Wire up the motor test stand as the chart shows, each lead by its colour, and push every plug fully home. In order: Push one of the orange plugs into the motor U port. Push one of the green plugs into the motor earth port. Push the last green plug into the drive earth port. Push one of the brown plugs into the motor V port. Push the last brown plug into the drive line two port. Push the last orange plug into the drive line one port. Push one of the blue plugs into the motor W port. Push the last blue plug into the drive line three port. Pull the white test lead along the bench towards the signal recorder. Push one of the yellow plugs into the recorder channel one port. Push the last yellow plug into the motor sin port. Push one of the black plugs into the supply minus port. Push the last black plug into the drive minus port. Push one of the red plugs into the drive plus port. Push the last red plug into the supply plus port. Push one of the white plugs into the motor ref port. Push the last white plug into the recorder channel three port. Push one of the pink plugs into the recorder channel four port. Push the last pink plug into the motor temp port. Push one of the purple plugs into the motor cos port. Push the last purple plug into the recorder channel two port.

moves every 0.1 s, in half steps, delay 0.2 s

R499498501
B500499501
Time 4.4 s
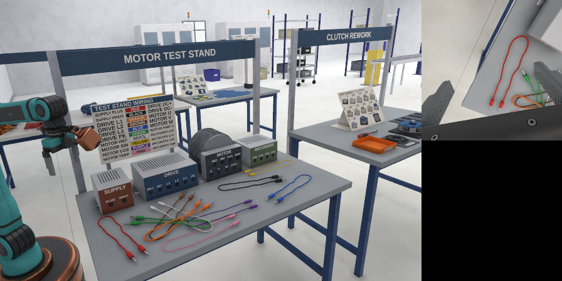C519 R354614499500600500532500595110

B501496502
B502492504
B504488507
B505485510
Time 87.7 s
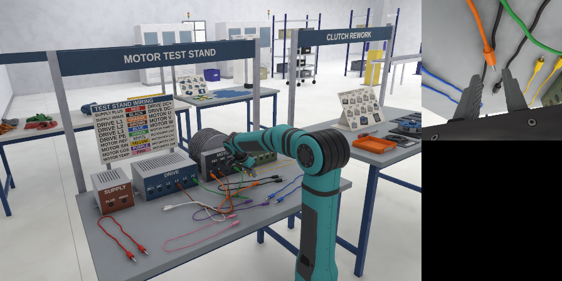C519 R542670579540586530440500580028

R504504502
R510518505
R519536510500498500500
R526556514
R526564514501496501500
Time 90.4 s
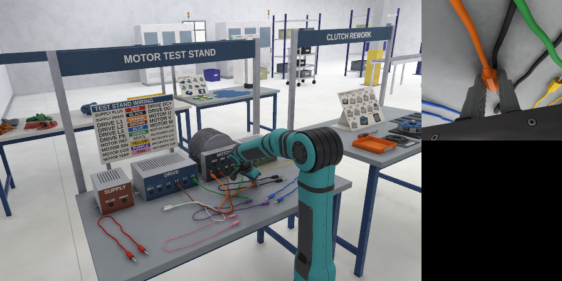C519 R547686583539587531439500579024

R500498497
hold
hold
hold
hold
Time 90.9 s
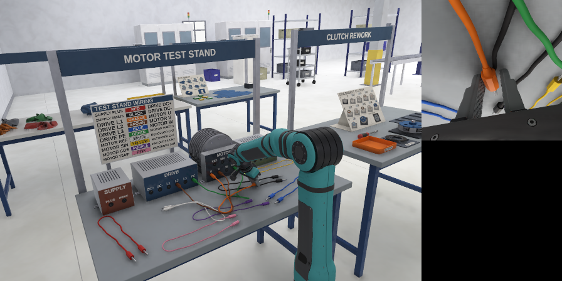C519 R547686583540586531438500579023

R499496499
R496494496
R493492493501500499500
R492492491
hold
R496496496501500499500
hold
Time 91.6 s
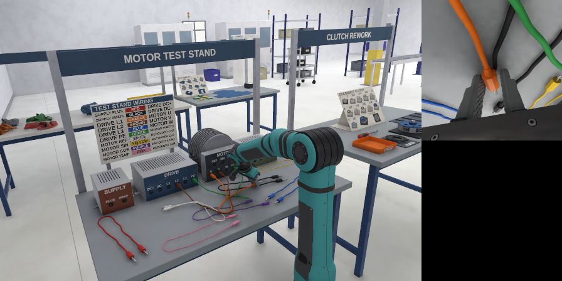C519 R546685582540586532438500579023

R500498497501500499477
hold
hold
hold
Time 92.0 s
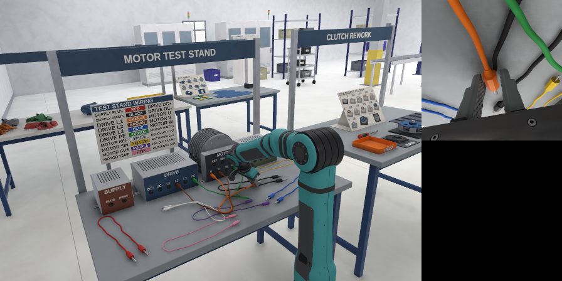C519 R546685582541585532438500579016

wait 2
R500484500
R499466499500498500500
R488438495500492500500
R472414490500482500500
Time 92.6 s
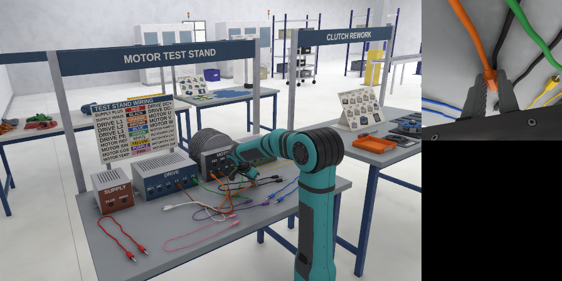C519 R546684582541585532438500579015

R443406481499468499500
R414410472499454501500
R385436464499446501500
R364460458499440501500
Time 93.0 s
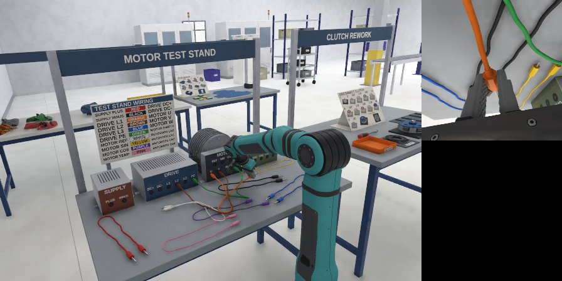C519 R540671580538585536430501571015

R351482453500438503500
R344494451500438503500
R342498448500438503500
R342500448497438503500
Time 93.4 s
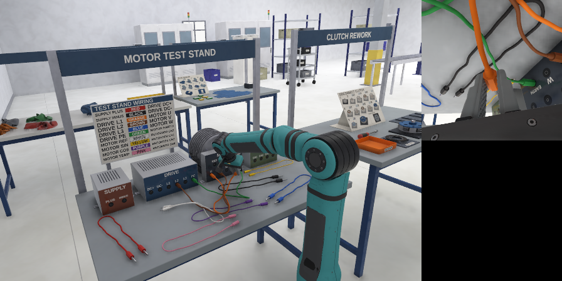C519 R522665575526585545412501548015

R340500447497436503500
R340500447497436503500
R340500447498436504500
R340502447498438504500
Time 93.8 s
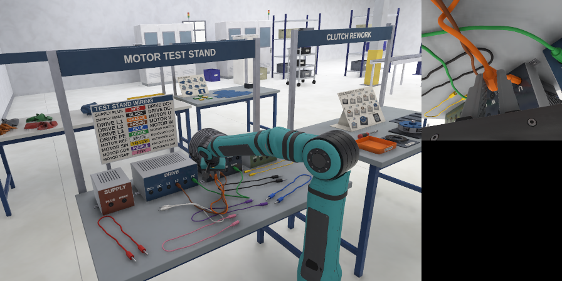C519 R493664566507586551401502511015

R342504445498438504500
R344510448497438503500
R357528456499442501500
R374546470499450501500
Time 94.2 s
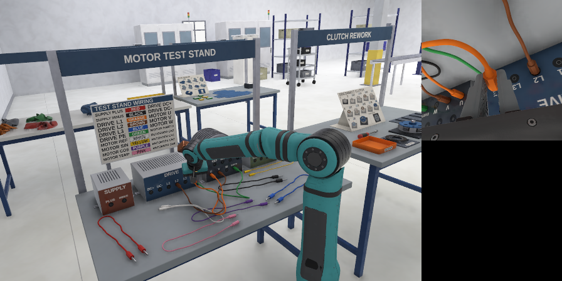C519 R467665558489586549403501476015

R404556494500464503500
R433556514500478503500
R459544523
R477528523
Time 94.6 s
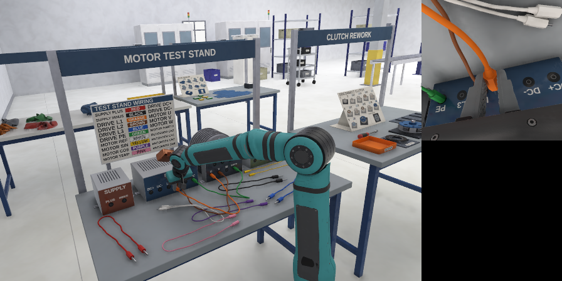C519 R447672554476587544413501451016

R491514514499498501500
hold
hold
hold
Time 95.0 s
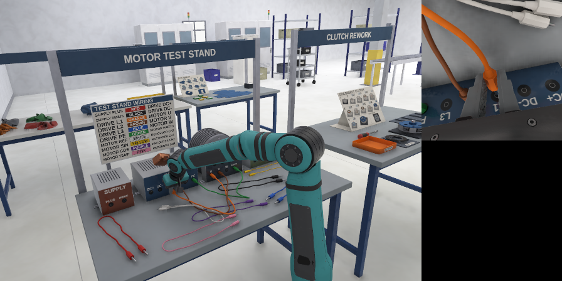C519 R443677557474587543414500448016

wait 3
R503498500
hold
hold
R503496503501500501505
R501496507
R498496510503500500500
R495498512
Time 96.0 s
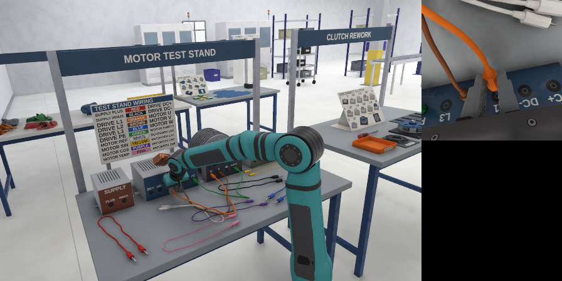C519 R443677558474587543415500448016

R495498512
R495498512
R495496512
R494498514
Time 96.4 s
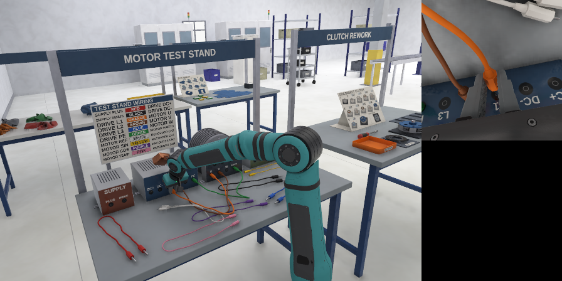C519 R442677560474586544415501448016

R494496514
R495496512
R494496514
R492498515
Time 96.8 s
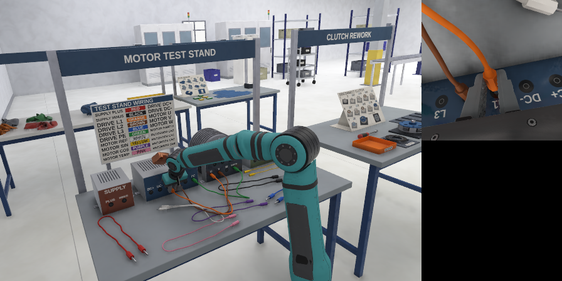C519 R441677561474586543415501448016

R492496515
R492496515
R490498519
R489498521
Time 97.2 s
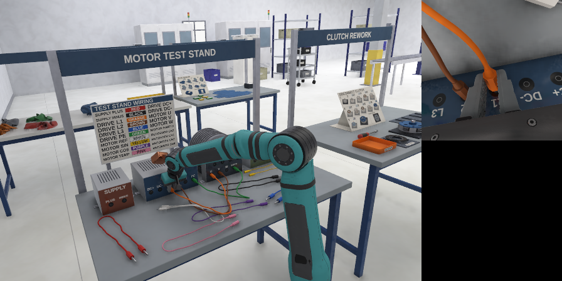C519 R440677563475587543414501448016

R489498521
R490498519
R492498518
hold
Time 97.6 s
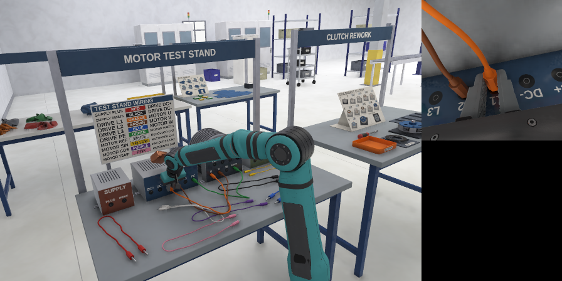C519 R439677565475587543414501448016

hold
hold
hold
R498498507503500503490
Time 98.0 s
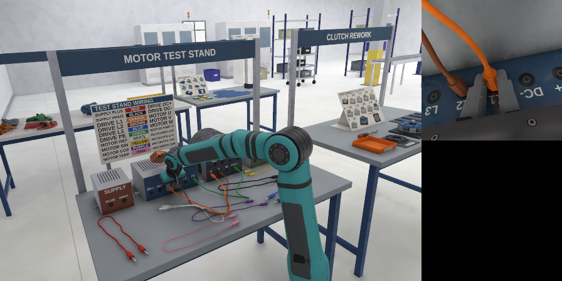C519 R438677566475587542414501448016

R501496501501500501500
R503496500
R503496500501500499512
hold
hold
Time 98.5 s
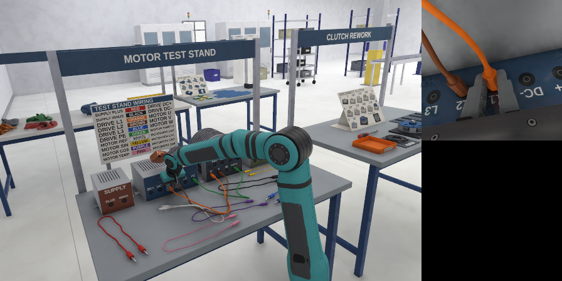C519 R438677566475587542414500448015

R503496497
hold
hold
hold
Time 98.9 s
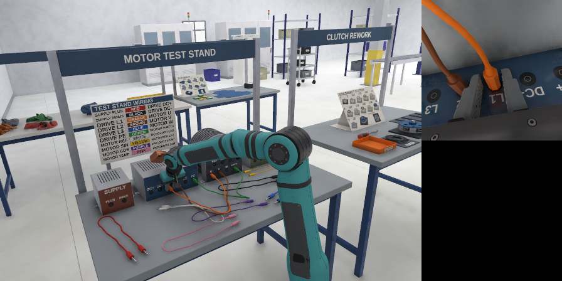C519 R438677566476587543414501448027

R505484493500500503500
R512470487500498503500
R530448476500494503500
R551436473499486501500
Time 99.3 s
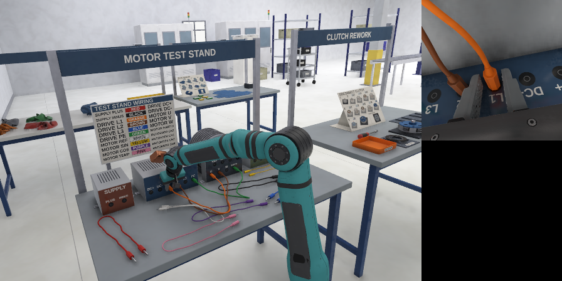C519 R438676566475587542415501448027

R585440475499472501500
R614452481500456500500
R638472487500444500500
R649484490500438500500
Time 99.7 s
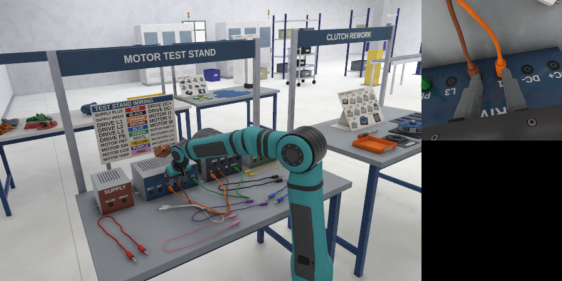C519 R447667562470587539420500440027

R656494492500436500500
R658498491501434501500
R658498491501434501500
R658498491500434500500
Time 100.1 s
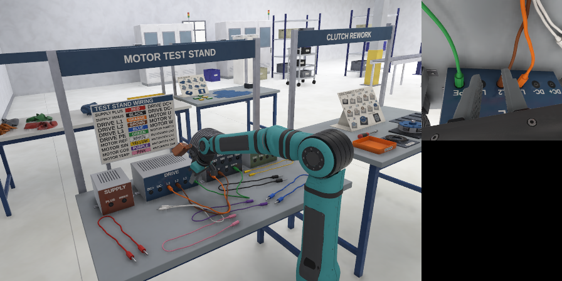C519 R472665560459587527445500416027

R659498492500434500500
R661500491499432499500
R661500491499432499500
R662498490499432499500
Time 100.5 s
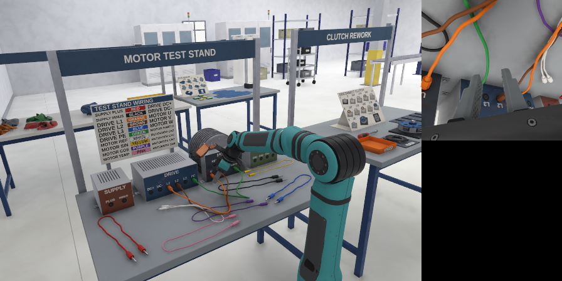C519 R497665559451586511480500402027

R662498490499434499500
R663500491499434499500
R663502491500434497500
R663504491499434496500
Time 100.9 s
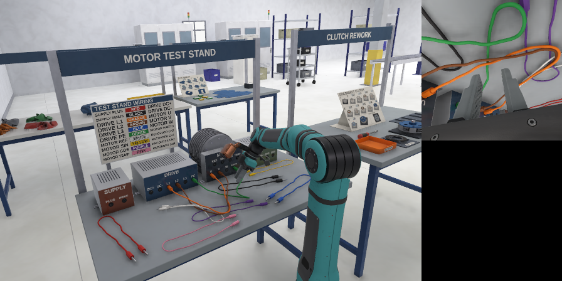C519 R520665557449586494513501401027

R659512489499434496500
R649522490497436497500
R622530493497448497500
R590528495497460497500
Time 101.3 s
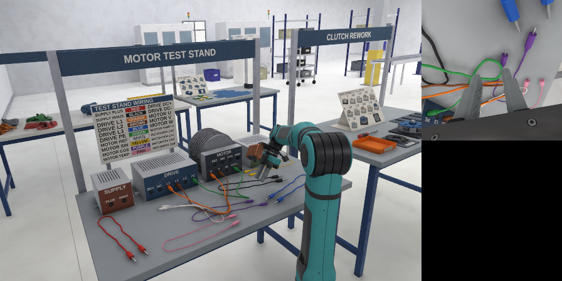C519 R546666556455586477548502412027

R553520496
R524510497499488496500
hold
hold
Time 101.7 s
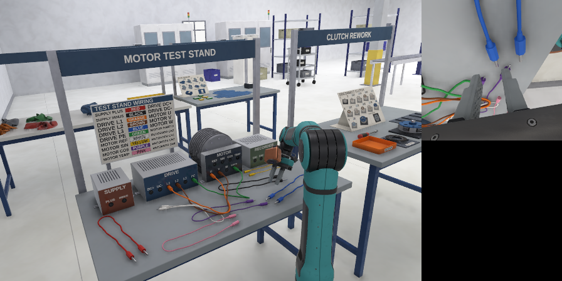C519 R564670555462586466569502427027

hold
hold
hold
hold
R497498497
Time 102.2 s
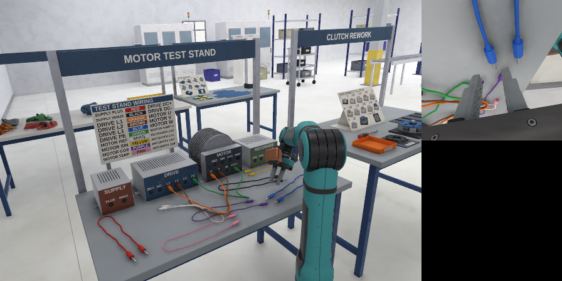C519 R564671555464586465570501428027

hold
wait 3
R498512494496498504500
R495526491490498509500
R491548487482498516500
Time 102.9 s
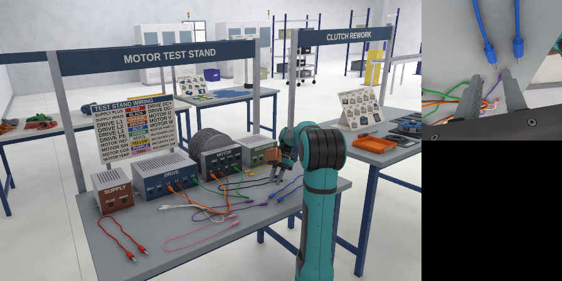C519 R564671555464586465570500428027

R487560482478498520500
R486560481479498521500
R485552484480498520500
R488536487488500513500
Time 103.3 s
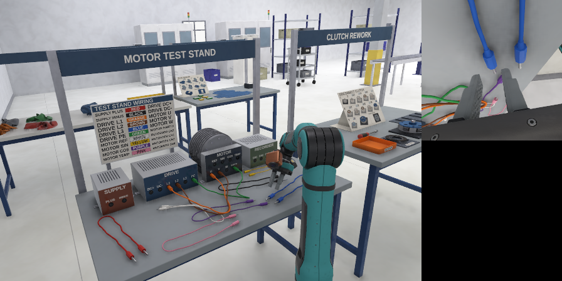C519 R563677554458581458570500429027

R492522491493500507500
R496508493
hold
hold
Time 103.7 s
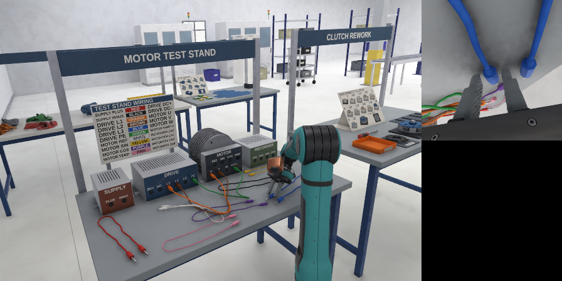C519 R561685552451573451571500429027

R500500497500500500473
hold
hold
R499498499
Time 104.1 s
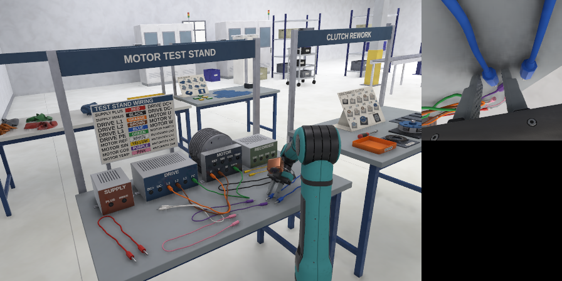C519 R561685551451572451571500429021

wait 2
R500486497503500497500
R499470499506502495500
R493446501509508492500
R487430506510518491500
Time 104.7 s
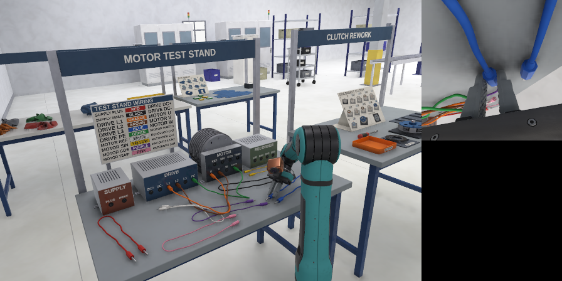C519 R561685551451572451571500429015

R479422516504534496500
R473422527500550503500
R465430536495560510500
R459440544497566511500
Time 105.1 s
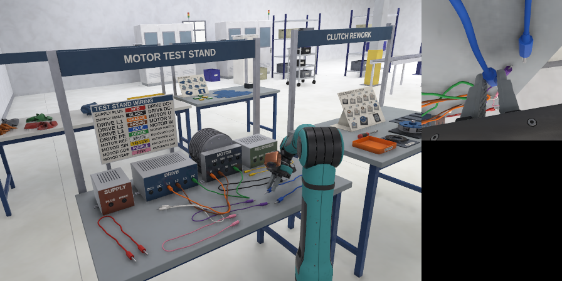C519 R559677552452576457567500425015

R452456551498570510500
R446474556500572506500
R441486560501572504500
R438492563503572503500
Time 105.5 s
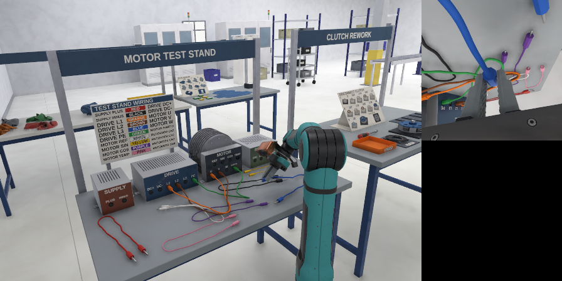C519 R553666560436573476534499406015

R438496566503572503500
R438498566501572501500
R438498566503572500500
R440496564503572500500
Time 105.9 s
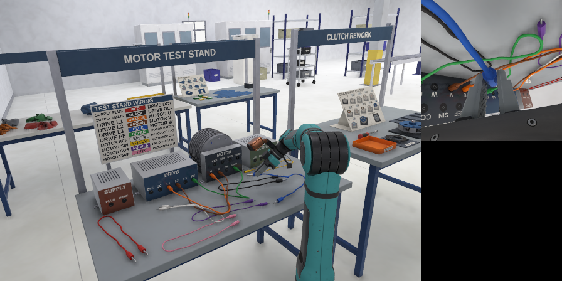C519 R543664570431573503495499400015

R440498564503572500500
R442502565503574500500
R443510562503574500500
R446520559504572499500
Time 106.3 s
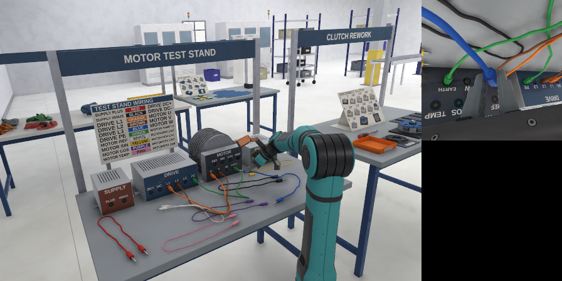C519 R534665580437573526461499408015

R450532555504564499500
R454542554503556500500
R459548553504540502500
R463550549503524500500
